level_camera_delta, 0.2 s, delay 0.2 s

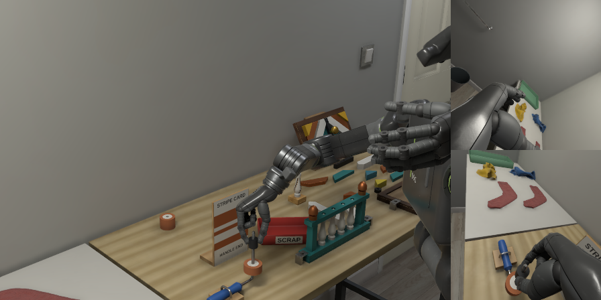R 68 798 1372, 2 93 -36, -100 1 -4, 9, tips 15 29 124, 15 61 125, 7 45 63, -10 43 56, -22 42 51. L 244 316 891, -91 9 41, 39 -19 90, 96, tips 15 12 123, 21 -106 124, 4 -106 125, -13 -107 122, -28 -104 102. Base. Camera 942, 0 37 93, 100 0 0

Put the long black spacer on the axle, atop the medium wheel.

R501546500500500500491t501513496i502486495r500500500l501499501 L500500500 B500500500
